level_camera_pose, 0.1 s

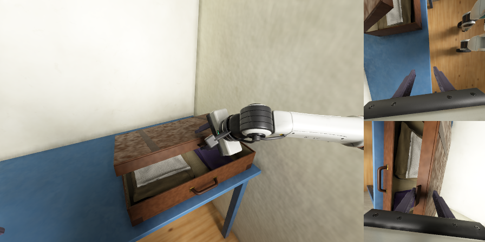R 76 328 431, -33 69 65, -30 -73 61, 56. L -343 325 93, -8 97 24, 50 25 -83, 60. Base. Head -24 30. Camera 597, 0 50 87, 100 0 0
R519582358467569565470427561056 L414581273492597524550525417060 B500500500 E500500

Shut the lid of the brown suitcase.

R519583357467569565470427561056 E501500
